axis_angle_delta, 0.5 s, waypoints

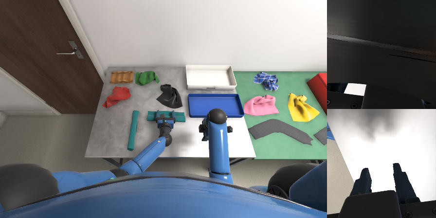R 371 -225 93, 0 0 -100, 100 -2 0, 40. L 549 -15 25, 93 -3 -38, 3 100 0, 88. Base. Head 0 60. Camera 96 0 865, 50 0 -87, 0 -100 0

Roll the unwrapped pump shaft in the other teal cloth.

right position: 0.1 0.0 0.0; gripper: 3.9
left position: 1.9 0.0 -0.8; rotation: -0.90 0.44 -0.04 0.3
base: 0.0 0.0 0.0
